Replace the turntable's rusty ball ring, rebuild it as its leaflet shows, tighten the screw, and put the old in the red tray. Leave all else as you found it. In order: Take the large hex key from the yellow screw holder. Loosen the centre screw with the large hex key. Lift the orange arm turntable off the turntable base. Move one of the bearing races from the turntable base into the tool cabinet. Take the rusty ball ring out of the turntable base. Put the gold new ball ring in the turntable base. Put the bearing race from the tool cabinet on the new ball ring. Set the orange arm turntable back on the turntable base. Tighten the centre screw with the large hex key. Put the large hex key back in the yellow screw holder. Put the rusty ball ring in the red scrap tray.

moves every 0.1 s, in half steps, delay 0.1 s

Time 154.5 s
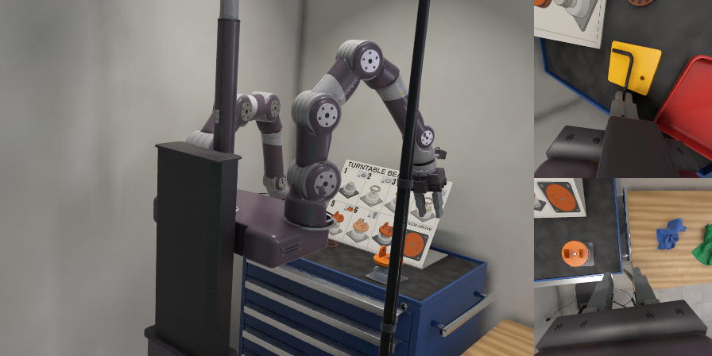C513 R619609633531594514580483442036e554508603 L530669756529588538447548430003e500553714

hold
hold
hold
hold
hold
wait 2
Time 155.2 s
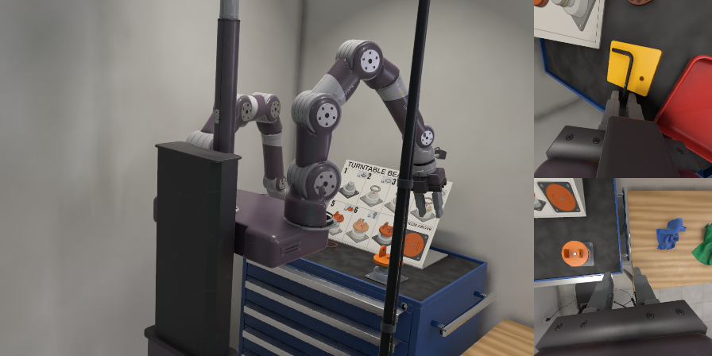C513 R618609633531594514580483442036e554508603 L530669756529588538446548431016e500553714

hold
L496498498
hold
L499498498
hold
L499496498
L495488494
L491476489499498498540
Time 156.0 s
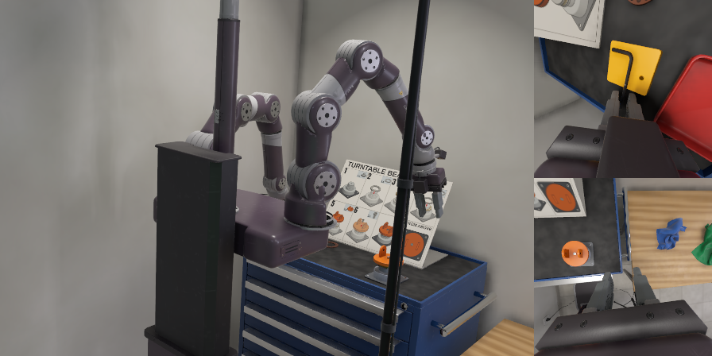C513 R618609633531594514580483442036e554508603 L530668756529588538447548431016e499553714

L492458483496490495540
L501442479496480488540
L532440469487460474527
L564446459479444461500
L589462452472438456500
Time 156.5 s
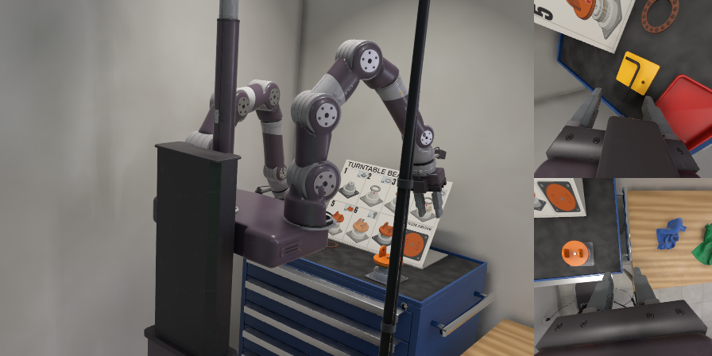C513 R618609633531594514580483442036e554508603 L533656751532586539469549418074e499543709

L600480446468438454500
L600500446465438453500
L596518447462438456500
L578538453462442462500
L557548465465448466500
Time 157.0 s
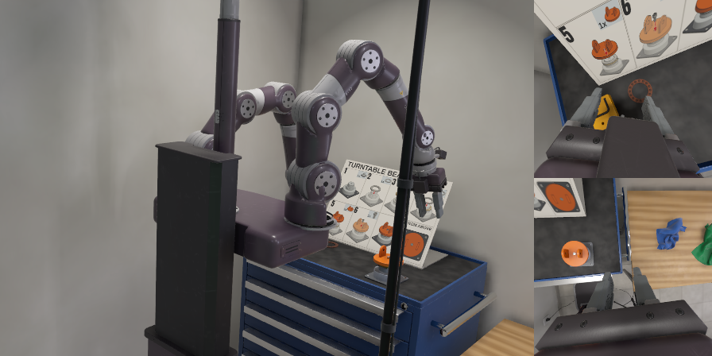C513 R619609633531594514580483442036e554508603 L557656738543583537536522409074e510543699

L534544478473460476500
L512530490483474485500
L502514496492488493500
hold
hold
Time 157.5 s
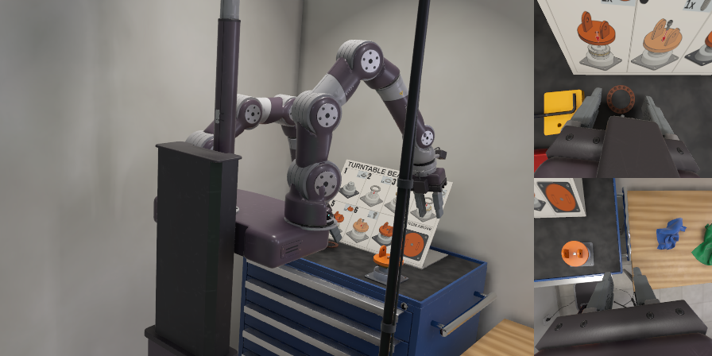C513 R619609633531594514580483442036e554508603 L564664734546582535561500420074e517552698

hold
L501504502
L504512505
L506520508
L506522508
L504518505
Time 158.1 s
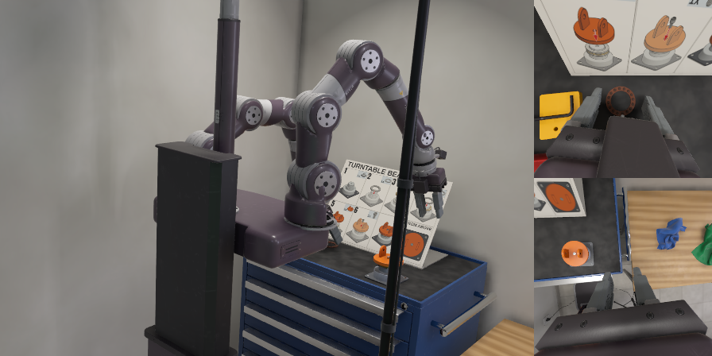C513 R619609633531594514580483442036e554508603 L565667735546582534560500420074e517555699

L500512500
L498508497
hold
hold
L497498500500500500479
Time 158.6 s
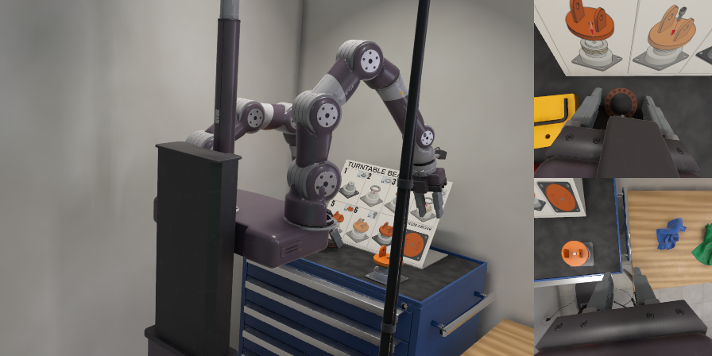C513 R619609633531594514580483442036e554508603 L565670736546582534560500420074e518558700

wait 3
L497498500500500500496
hold
hold
L499486498
L499472498
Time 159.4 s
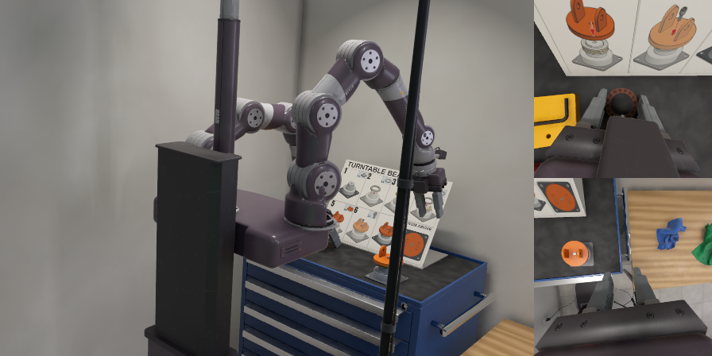C513 R619609633531594514580483442036e554508603 L565670736546582534560500420056e518558700

L497454500
L489448499500498500500
L458460495500494500500
L423480493500488500500
L397494490500484500500
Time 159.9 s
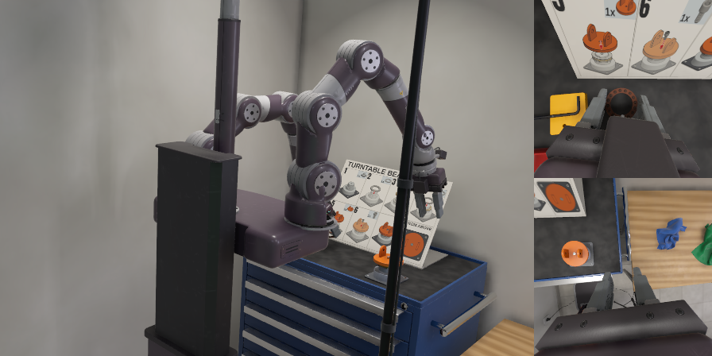C513 R619609633531594514580483442036e554508603 L562661735545582535562500421056e515549698

L389500489500480500500
L384500490500480500500
L387500490500480500500
L393500491501482502500
L406502491501484502500
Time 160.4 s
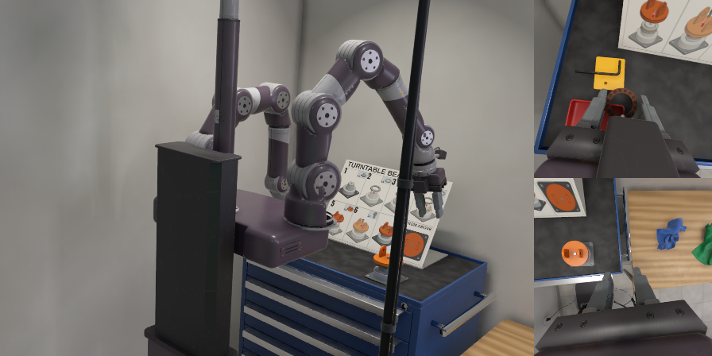C513 R618609633531594514580483442036e554508603 L535660733540582542573499432056e505544701

L437506494500488500500
L466512496
hold
L496502498501498502500
hold
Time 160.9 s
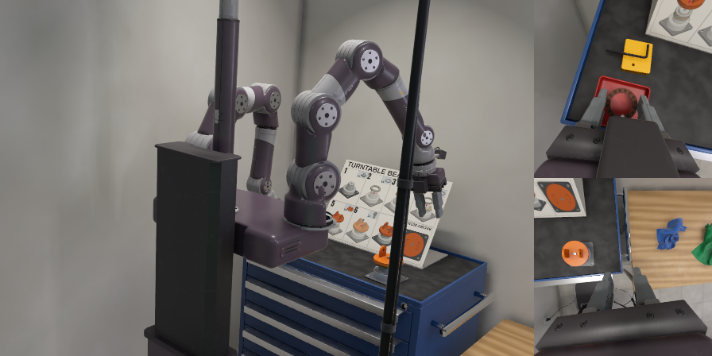C513 R618609633531594514580483442036e554508603 L521661731536582545579499438056e499545705

L499498498500500500500
hold
L497498500
L497500500
L498506497
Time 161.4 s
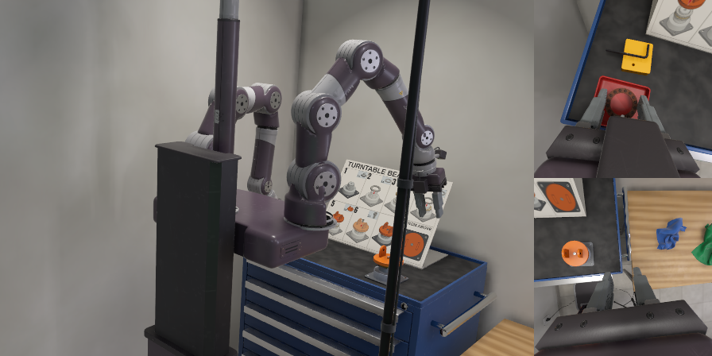C513 R618609633531594514580483442036e554508603 L521661731535582545579500439056e500545704

L495514494
L496520495
L498526497
L498526497
L496522498500500500510
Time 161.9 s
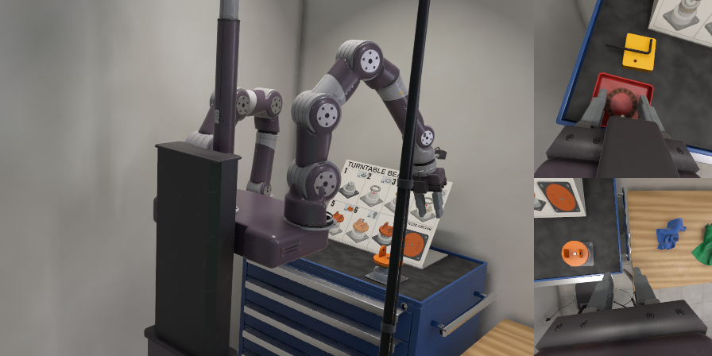C513 R618609633531594514580483442036e554508603 L521666731535582545579500439056e501549706

L497512500
hold
hold
hold
L499484498
L499470498
